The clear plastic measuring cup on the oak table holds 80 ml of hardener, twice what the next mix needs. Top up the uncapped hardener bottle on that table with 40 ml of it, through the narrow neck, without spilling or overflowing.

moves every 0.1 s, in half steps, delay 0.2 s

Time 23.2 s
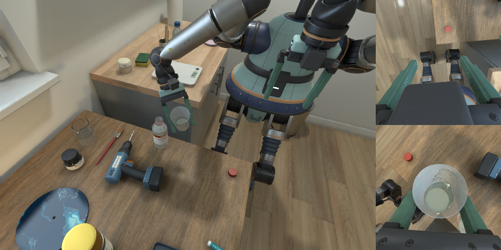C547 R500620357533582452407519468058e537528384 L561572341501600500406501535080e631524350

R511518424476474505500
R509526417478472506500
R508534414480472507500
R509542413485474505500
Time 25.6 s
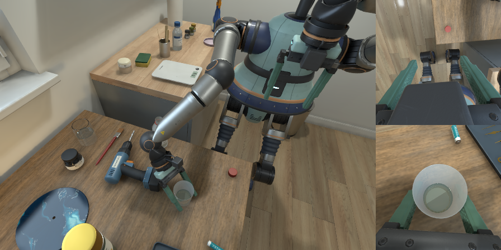C547 R504656311549572451429500429058e524574373 L561572341501600500406501535080e631524350

hold
hold
hold
hold
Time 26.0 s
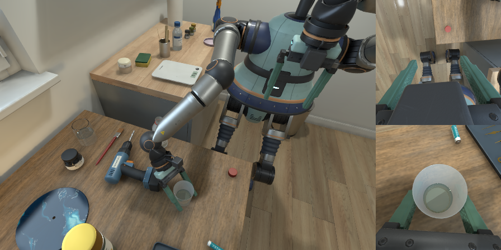C547 R504656311549572451429500429058e524574373 L561572341501600500406501535080e631524350

hold
hold
hold
hold
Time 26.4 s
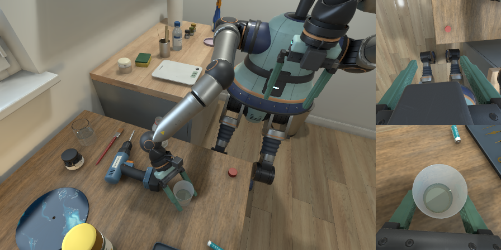C547 R504656311549572451429500429058e524574373 L561572341501600500406501535080e631524350

R500500500500498500522
hold
R500500500500500500500
hold
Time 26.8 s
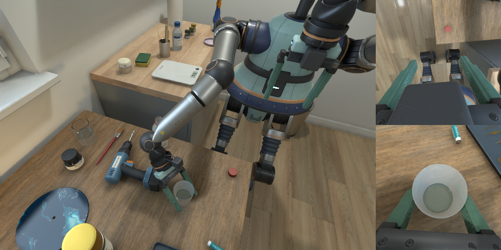C547 R504656311550572451430500429071e524574373 L561572341501600500406501535080e631524350

hold
R500500500
R497496503
R488482512
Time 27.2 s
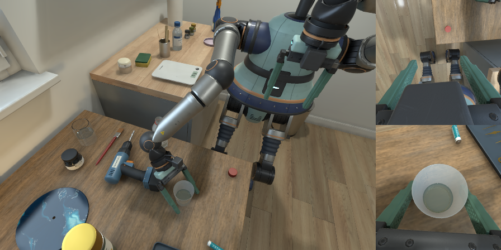C547 R504656311550572451430500429080e524574373 L561572341501600500406501535080e631524350

R478464521
R470446529
R465430531
R468422530
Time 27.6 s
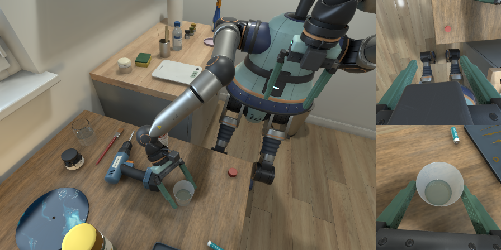C547 R500648315550572451430500429080e524569373 L561572341501600500406501535080e631524350

R473420528
R478416521
R483422515
R492438509
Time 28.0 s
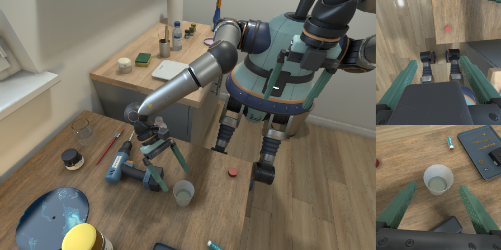C547 R493631321549572451430500429080e524558374 L561572341501600500406501535080e631524350

R496458505
R499482502
R500496500
hold
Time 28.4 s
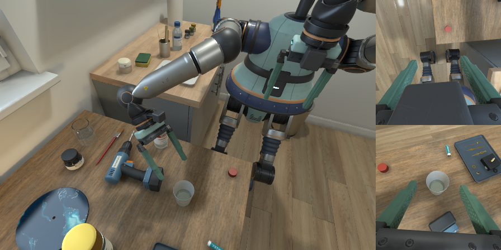C547 R492621323550572451430500429080e525553375 L561572341501600500406501535080e631524350

hold
R499516502
R497534501
R501554498
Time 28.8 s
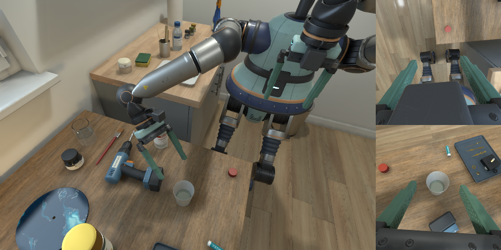C547 R492622323550572451430500429080e524553375 L561572341501600500406501535080e631524350

R504564495
R511568489
R516568483
R525564478
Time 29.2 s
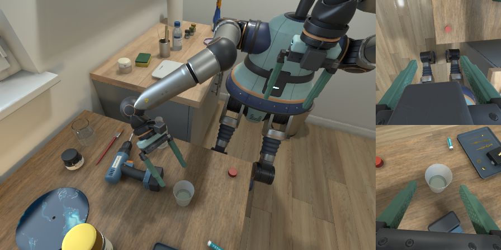C547 R493635322550572451430500429080e523561374 L561572341501600500406501535080e631524350

R529560473
R533556468
R533552468
R529542473
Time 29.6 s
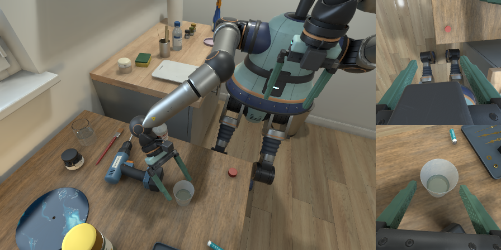C547 R499649316550572451430500429080e524570373 L561572341501600500406501535080e631524350

R521532481
R511516489
hold
hold
